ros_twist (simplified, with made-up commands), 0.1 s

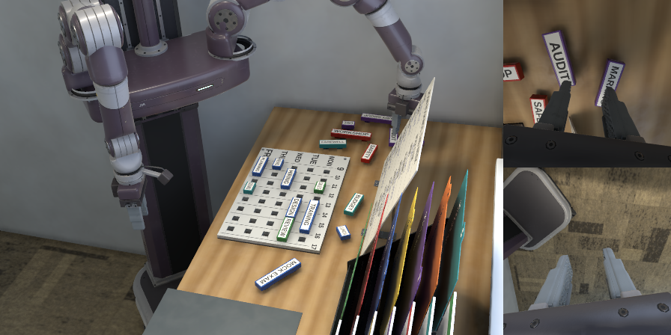R 317 -187 78, 0 0 -100, 90 -43 0, 42. L 294 592 49, 0 -1 -100, 85 53 -1, 42. Base. Camera 1584 -374 1106, -75 29 -59, 41 91 -8

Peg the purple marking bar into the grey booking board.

right_twist: {linear: {x: 0.003, y: -0.002, z: -0.002}, angular: {x: 0.00, y: 0.00, z: 0.00}}
right_gripper: {position: 0.042}
left_twist: {linear: {x: 0.077, y: 0.040, z: -0.026}, angular: {x: 0.01, y: 0.02, z: -0.10}}
left_gripper: {position: 0.042}
cmd_vel: {linear: {x: 0.000, y: 0.000}, angular: {z: 0.00}}
